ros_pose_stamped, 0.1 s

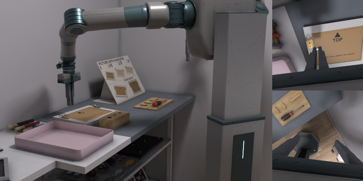R 489 -180 296, 0 0 -100, 0 -100 0, 128. L 478 624 98, -1 -1 -100, 54 -84 1, 7. Base. Camera -1403 1070 580, 89 -40 -21, -40 -91 0
right_pose: {position: {x: 0.4891, y: -0.1798, z: 0.2963}, orientation: {x: 1.000, y: 0.000, z: -0.001, w: 0.000}}
right_gripper: {position: 0.1280}
left_pose: {position: {x: 0.4778, y: 0.6241, z: 0.0982}, orientation: {x: 0.959, y: 0.284, z: -0.004, w: 0.005}}
left_gripper: {position: 0.0074}
base: {forward: 0.0000, left: 0.0000, turn_left: 0.000}

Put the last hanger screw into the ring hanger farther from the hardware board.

right_pose: {position: {x: 0.4893, y: -0.1799, z: 0.2961}, orientation: {x: 1.000, y: 0.000, z: -0.001, w: 0.000}}
left_pose: {position: {x: 0.4668, y: 0.6599, z: 0.0806}, orientation: {x: 0.959, y: 0.284, z: -0.002, w: 0.001}}
left_gripper: {position: 0.0003}
base: {forward: 0.0001, left: -0.0001, turn_left: 0.000}
